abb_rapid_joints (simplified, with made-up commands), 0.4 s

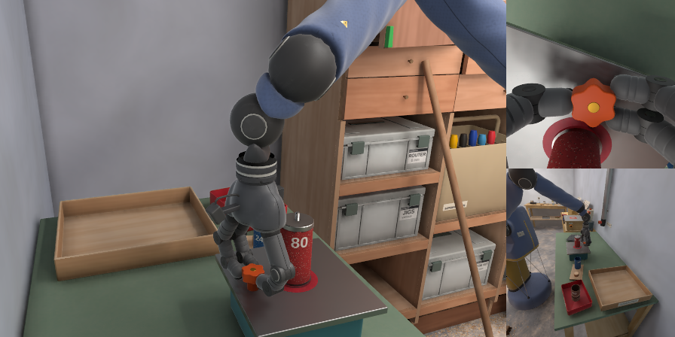R joints 133 8 -129 97 -54 39 -134, 764 40 926, 0 0 -100, 65 -76 0, 26, tips 0 -24 157, 15 25 159, -15 24 158. Torso joints 466. Camera 727 656 1338, 7 -94 -34, -100 -8 2
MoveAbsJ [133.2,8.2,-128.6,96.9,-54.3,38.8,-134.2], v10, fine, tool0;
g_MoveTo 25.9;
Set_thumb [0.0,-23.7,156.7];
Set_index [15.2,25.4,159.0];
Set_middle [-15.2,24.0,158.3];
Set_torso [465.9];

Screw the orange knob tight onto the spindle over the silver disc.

MoveAbsJ [134.5,7.9,-128.8,96.4,-54.4,40.4,-137.3], v40, fine, tool0;
g_MoveTo 10.9;
Set_thumb [0.0,-12.8,153.0];
Set_index [15.2,14.5,155.3];
Set_middle [-15.2,15.5,155.7];
